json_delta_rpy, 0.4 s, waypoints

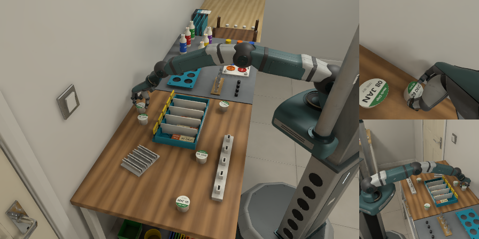R 635 547 38, -6 10 -99, 84 55 0, 27, tips 15 16 124, 15 73 125, 6 44 68. Base. Camera -370 969 866, 63 -41 -65, -55 -83 -1

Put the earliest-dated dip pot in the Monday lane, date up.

{"arm": {"position": {"x": -0.2, "y": -0.8, "z": 43.0}, "rotation": {"roll": 0.1, "pitch": 0.1, "yaw": 0.1}, "grip": 0.13, "thumb": {"thumb_x": 0.3, "thumb_y": 8.3, "thumb_z": -0.9}, "index": {"index_x": 0.8, "index_y": -7.8, "index_z": -1.1}, "middle": {"middle_x": 0.0, "middle_y": 0.0, "middle_z": -4.0}}}
